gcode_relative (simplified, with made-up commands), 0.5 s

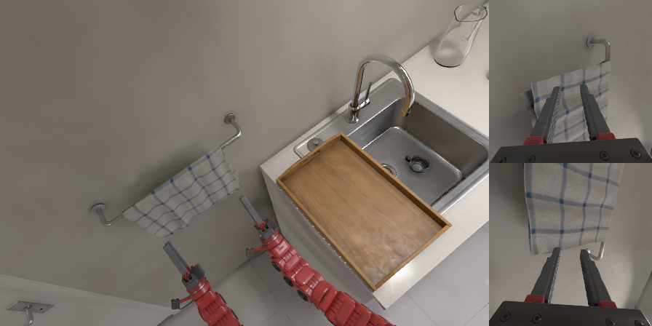R 752 -82 1058, 82 0 57, -57 0 82, 32. L 766 188 1070, 82 0 57, -57 0 82, 32. Camera 339 -16 1924, 51 -14 -85, -56 -81 -20

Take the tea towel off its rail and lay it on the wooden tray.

T1 G91 G1 X-0.4 Y-0.4 Z-49.1
T2 G91 G1 X-0.7 Y-0.4 Z-49.1
